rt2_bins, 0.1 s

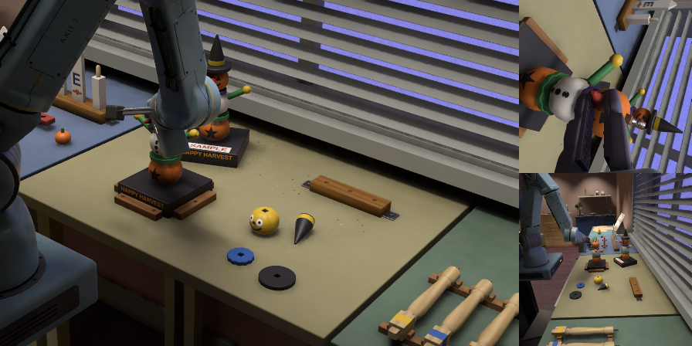R 438 10 181, 39 77 -50, 12 49 86, 11. Camera -616 -949 817, 73 50 -46, 58 -81 5

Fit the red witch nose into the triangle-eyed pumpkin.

0 129 128 128 128 128 128 255
